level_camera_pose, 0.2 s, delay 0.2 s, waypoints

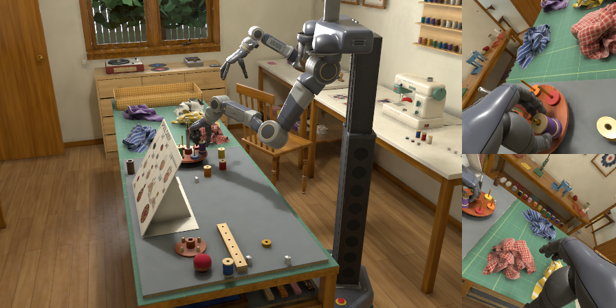R 11 523 2206, 0 100 0, -98 0 -19, 96, tips 15 -12 123, 21 106 124, 4 106 125, -13 107 122, -28 104 102. L -140 735 1848, -2 100 1, 82 2 -57, 30, tips 15 -22 124, 24 -67 126, 6 -68 125, -10 -42 56, -22 -41 51. Base. Camera 841, -1 39 92, 100 2 0
R503631802500600500402500481096t500500500i500500500m500500500r500500500l500500500 L465684712498600501582502443030t500500500i500500500m500500500r500500500l500500500 B500500500

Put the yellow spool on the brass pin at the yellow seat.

R503631801500600501402500480096 L467676713498600502583502444045t500505500i500490500m500491500r500501506l501502505
